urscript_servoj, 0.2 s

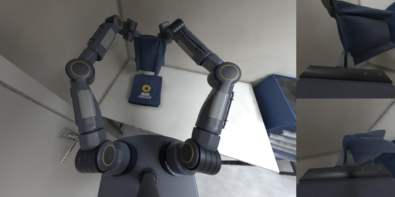R joints 11 58 66 55 -91 49 -73, 776 -84 1245, 83 23 -52, -44 -31 -84, 7. L joints 2 58 45 35 -36 47 -120, 795 65 1246, 69 -49 -53, -36 40 -84, 6. Torso joints 588. Base. Head 0 57. Camera 45 0 1588, 54 0 -84, 0 -100 0
servoj([0.1842, 1.0104, 1.1556, 0.9597, -1.5830, 0.8490, -1.2773]) # right
rq_move(238) # right
servoj([0.0397, 1.0180, 0.7850, 0.6047, -0.6359, 0.8155, -2.0880]) # left
rq_move(241) # left
set_torso([0.588])
set_base([0.000, 0.000, 0.0000])
set_head([0.0001, 0.9992])

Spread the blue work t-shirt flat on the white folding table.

servoj([0.1893, 1.0072, 1.1671, 0.9585, -1.5592, 0.8633, -1.3059]) # right
rq_move(236) # right
servoj([0.0474, 1.0126, 0.7926, 0.6133, -0.6286, 0.8240, -2.0950]) # left
rq_move(239) # left
set_base([0.000, 0.000, 0.0001])
